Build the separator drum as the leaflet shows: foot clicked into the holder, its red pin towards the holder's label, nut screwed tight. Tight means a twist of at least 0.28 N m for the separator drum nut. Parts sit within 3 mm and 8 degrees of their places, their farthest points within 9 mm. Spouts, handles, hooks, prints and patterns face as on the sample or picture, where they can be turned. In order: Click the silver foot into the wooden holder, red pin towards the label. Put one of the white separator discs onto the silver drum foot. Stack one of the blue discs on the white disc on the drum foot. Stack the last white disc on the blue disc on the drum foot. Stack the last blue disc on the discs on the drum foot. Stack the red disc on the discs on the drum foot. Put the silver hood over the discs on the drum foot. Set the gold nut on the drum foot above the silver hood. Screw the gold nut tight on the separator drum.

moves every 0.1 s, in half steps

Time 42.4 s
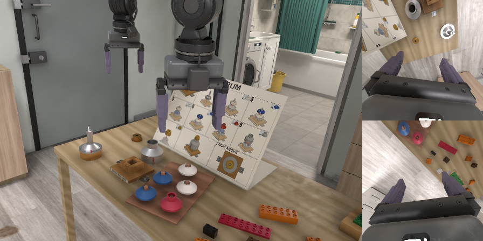C524 R505560378501600502598498520094e479458315 L454567496501600499404501472094e387464507

hold
L492504498500496500500
L481508495499488498500
L465514492497480495500
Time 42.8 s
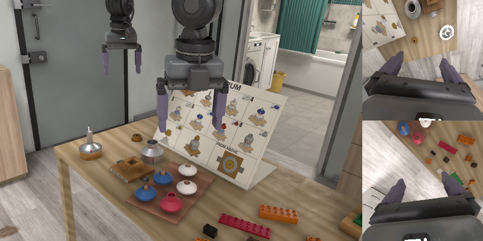C524 R505560378501600502598498520094e479458315 L451568495503600499406502466094e386465509

L451520491497472495500
L443522489497466495500
L444522487497464493500
L445524487496464493500
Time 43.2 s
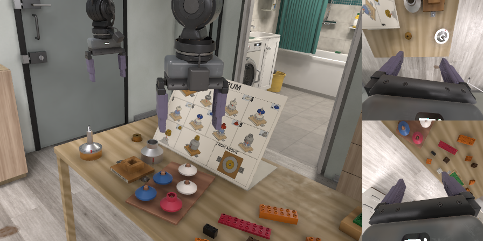C524 R505560378501600502598498520094e479458315 L439573493508600498418505443094e375469519

L445524487496466493500
L445522489495466495500
L447520490495466495500
L449522490497464493500
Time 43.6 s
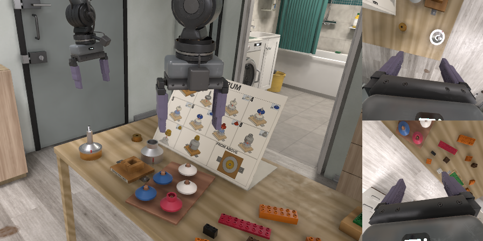C524 R505560378501600502598498520094e479458315 L429577491513599497434506425094e364474526

L449522490497464493500
L447522488495466495500
L447522490495466495500
L447522490497464493500
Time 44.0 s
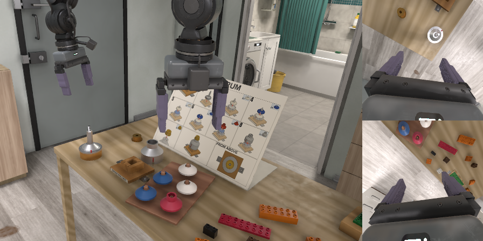C524 R505560378501600502598498520094e479458315 L416583488519598499460507409094e353480530

L447522490497464493500
L449520490496466493500
L449520490495466495500
L447522490497466495500
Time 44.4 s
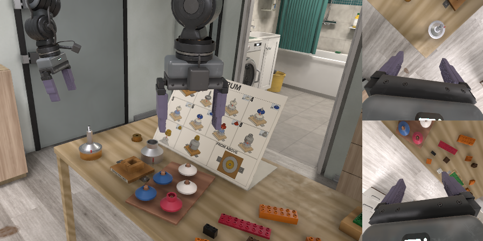C524 R505560378501600502598498520094e479458315 L404587486523597502486506401094e342485532

L447522490497466493500e456520504
L443524489497464493500
L443524491497464493500
L443524491495466495500
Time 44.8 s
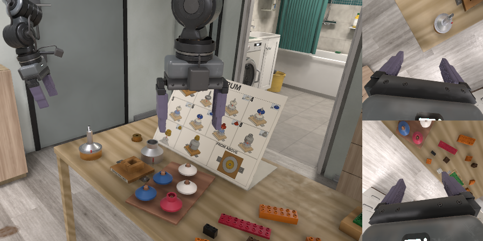C524 R505560378501600502598498520094e479458315 L392592484527596507514503401094e332490533

L443522491495466495500
L451520491497470495500
L461516491499478496500
L478508497499488496500
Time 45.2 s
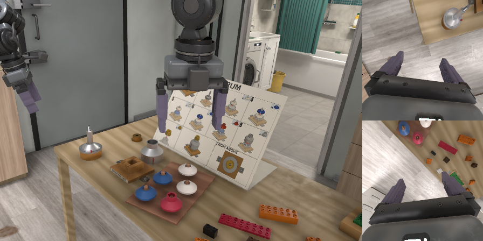C524 R505560378501600502598498520094e479458315 L382596482528595511533500406094e321495532

L490502500
L498500500500500500500
hold
L502500500
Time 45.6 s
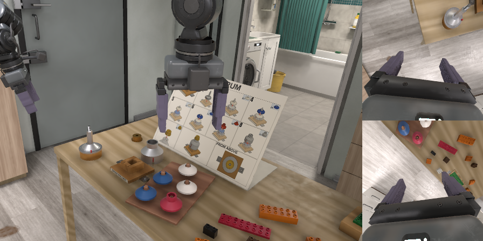C524 R505560378501600502598498520094e479458315 L381596482529595510534500406094e319495532

hold
R500504500500502500500
R499508498502506500500
R499514496504512501500e494516490
R497520495504516501500
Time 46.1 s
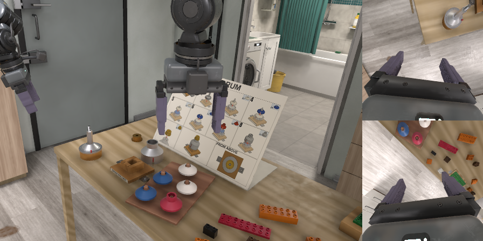C524 R505562377501600504599498515094e479460314 L381596482529595510534500406094e319495532

R495526497504518501500
R491534502506520501500e491538486
R488540507508524502500e491546488
R483544512509526504500e490550489
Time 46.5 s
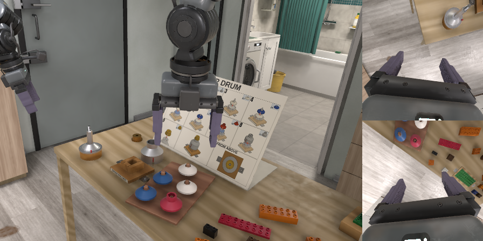C524 R504568377501600507600499502094e477468311 L381596482529595510534500406094e319495532

R477550521509526504500e491556494 Le498502500
R472554532509528506500e494562501
R468554550511528507500e496568509
R460558558508524508500e500568518
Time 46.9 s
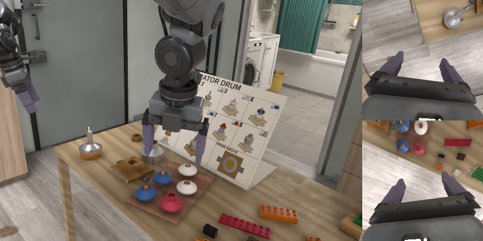C524 R497580385498599515598505479094e475481311 L381596482529595511534500406094e319495532

R455556570508522508500e504566528
R452550583511520507500e506566536
R446546590509518506500e508564545
R443540595507514506500e513558559
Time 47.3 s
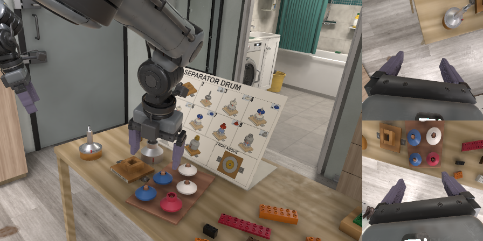C524 R486592402496597522593512464094e477496320 L381596482529595510534500406094e319495532

R443532602507510506500e517550568
R443526604505508503500e520542574
R446518600504506501500e521534579
R449512595504504499500e520524581
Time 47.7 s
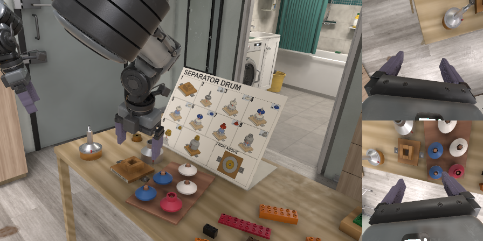C524 R474598425495596526590516459094e481506336 L381596482529595511534500406094e319495532

R453506588503502495500e520514581
R459502579502500492500e518506580
R467498572502498492500e517500578
R475496562502498490500e516492574
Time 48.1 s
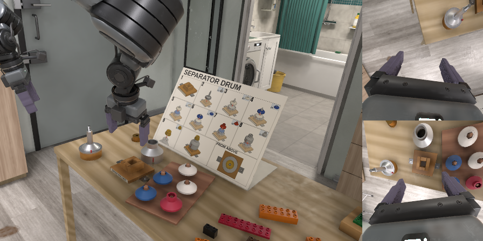C524 R465599443499596528590513459094e485508354 L381596482529595511534500406094e319495532

R481494553503498488500e515486569
R487494546503498488500e512482562
R491494537501498488500e508484555
R495494530500498490500e506484546
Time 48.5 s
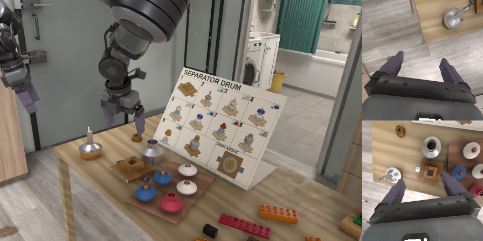C524 R462597453508595530592505460094e487505368 L381596482529595511534500406094e319495532

R498494524502500492500e506484536
R502496517502500492500e504486528
R502496511e502490519
R501498506500500498500
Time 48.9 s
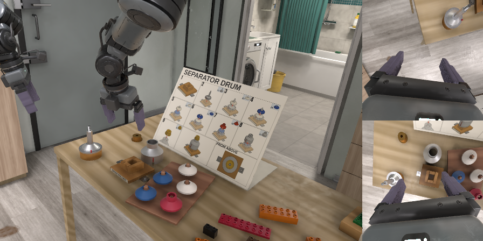C524 R462596457513594530592500461094e488502375 L381596482529595511534500406094e319495532

R500500502
hold
hold
hold
B503496500
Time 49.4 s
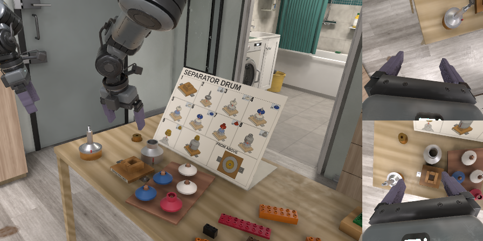C524 R462596457513594531592500461094e488502375 L381596482529595510534500406094e319495532

B509486500
B517474500
B524464500
B530457499
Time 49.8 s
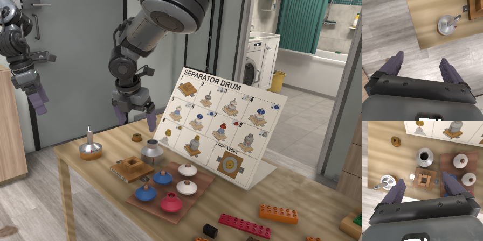C524 R473596455513594531592500461094e500502373 L393596479529595510534500406094e330495529

B533452499
B533451500
B531453500
B528459500
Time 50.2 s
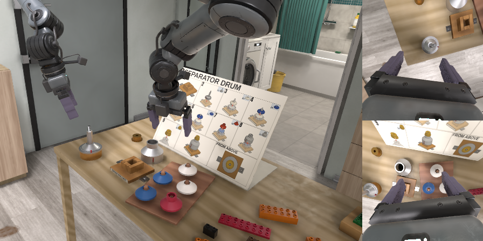C524 R499596450513594531592500461094e525502368 L419596475529595510534500406094e356495525

B522468500
B514479500
B506490500
hold
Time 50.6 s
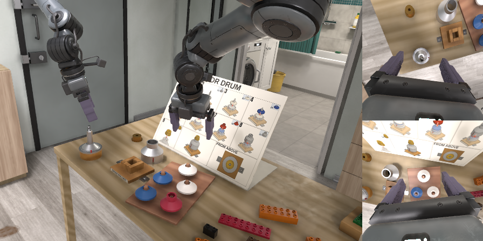C524 R512596448513594531592500461094e537502365 L431596472529595510534500406094e368495522

hold
hold
hold
hold
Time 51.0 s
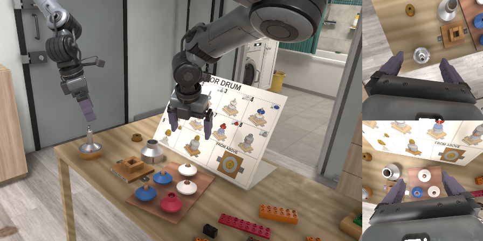C524 R511596448513594531592500461094e537502366 L430596472529595510534500406094e368495523

hold
R500510498500500500476 L499512498500500500460
R503522497 L499528496500500500460
R505540495 L497546493500502500460
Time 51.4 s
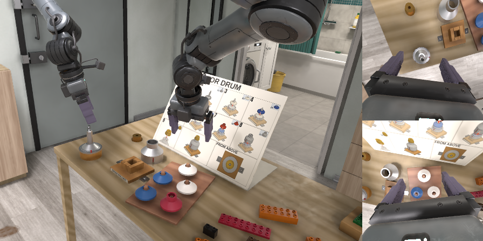C524 R511599448513594530592500461089e537503365 L430599472529595510534500406094e368497522

R510554494 L499560494
R510562492 L500568498500500500460
R510560492 L499568498500500500463
R508544494 L500556500
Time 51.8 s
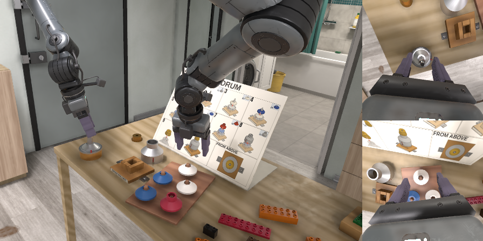C524 R513611446513594530592500461070e534508365 L430614471529595510533500406044e371504519

R503526497 L500544500
R500512498 L500530500e494520488
R500504500 L500516500e486516491
L498506501
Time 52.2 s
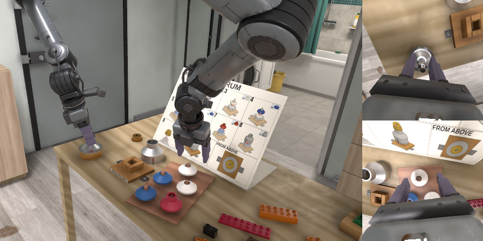C524 R514615446513594531592500461070e533509365 L430621471529595510533500406036e371508517

hold
hold
L500500498500500500472
hold
hold
